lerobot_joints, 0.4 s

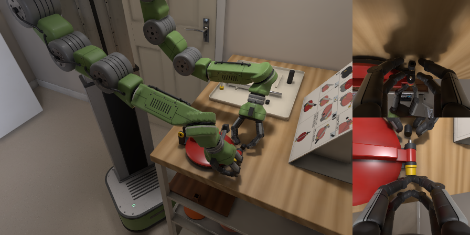R joints -26 39 27 15 43 -78 10, 618 162 32, 10 41 -90, 82 47 31, 0, tips 18 -3 145, 18 6 146, -18 5 145, -18 -4 145. L joints 28 4 30 63 76 -117 -135, 549 281 26, 30 -51 -81, 87 49 1, 29, tips 18 22 146, 18 -23 147, -18 -22 147, -18 21 147. Torso joints 803. Base. Camera 968 -202 671, -69 35 -64, 50 86 -7
{"right_j1.pos": -26.5, "right_j2.pos": 38.6, "right_j3.pos": 27.4, "right_j4.pos": 15.4, "right_j5.pos": 42.8, "right_j6.pos": -77.8, "right_j7.pos": 9.7, "right_grip.pos": 0, "right_thumb_x.pos": 18.4, "right_thumb_y.pos": -3.2, "right_thumb_z.pos": 145.3, "right_index_x.pos": 18.4, "right_index_y.pos": 5.7, "right_index_z.pos": 146.2, "right_middle_x.pos": -18.4, "right_middle_y.pos": 5.0, "right_middle_z.pos": 145.1, "right_ring_x.pos": -18.4, "right_ring_y.pos": -4.1, "right_ring_z.pos": 144.6, "left_j1.pos": 28.2, "left_j2.pos": 4.4, "left_j3.pos": 30.3, "left_j4.pos": 63.3, "left_j5.pos": 75.7, "left_j6.pos": -117.1, "left_j7.pos": -135.4, "left_grip.pos": 23, "left_thumb_x.pos": 18.4, "left_thumb_y.pos": 21.6, "left_thumb_z.pos": 146.3, "left_index_x.pos": 18.4, "left_index_y.pos": -23.1, "left_index_z.pos": 147.1, "left_middle_x.pos": -18.4, "left_middle_y.pos": -21.9, "left_middle_z.pos": 146.7, "left_ring_x.pos": -18.4, "left_ring_y.pos": 20.9, "left_ring_z.pos": 146.5, "t1.pos": 803.2, "forward.pos": 0.0, "left.pos": 0.0, "turn_left.pos": 0.0}

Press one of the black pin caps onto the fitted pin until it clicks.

{"right_j1.pos": -26.5, "right_j2.pos": 38.8, "right_j3.pos": 27.2, "right_j4.pos": 15.4, "right_j5.pos": 42.8, "right_j6.pos": -77.7, "right_j7.pos": 9.6, "right_grip.pos": 0, "right_thumb_x.pos": 18.4, "right_thumb_y.pos": -4.7, "right_thumb_z.pos": 144.4, "right_index_x.pos": 18.4, "right_index_y.pos": 3.3, "right_index_z.pos": 144.6, "right_middle_x.pos": -18.4, "right_middle_y.pos": 5.9, "right_middle_z.pos": 144.4, "right_ring_x.pos": -18.4, "right_ring_y.pos": -6.3, "right_ring_z.pos": 144.0, "left_j1.pos": 28.2, "left_j2.pos": 4.5, "left_j3.pos": 30.2, "left_j4.pos": 63.2, "left_j5.pos": 75.6, "left_j6.pos": -116.9, "left_j7.pos": -135.5, "left_grip.pos": 14, "left_thumb_x.pos": 18.4, "left_thumb_y.pos": 17.3, "left_thumb_z.pos": 146.3, "left_index_x.pos": 18.4, "left_index_y.pos": -15.8, "left_index_z.pos": 146.4, "left_middle_x.pos": -18.4, "left_middle_y.pos": -16.3, "left_middle_z.pos": 146.7, "left_ring_x.pos": -18.4, "left_ring_y.pos": 15.9, "left_ring_z.pos": 146.5, "t1.pos": 803.1, "forward.pos": -0.2, "left.pos": 0.1, "turn_left.pos": 0.0}
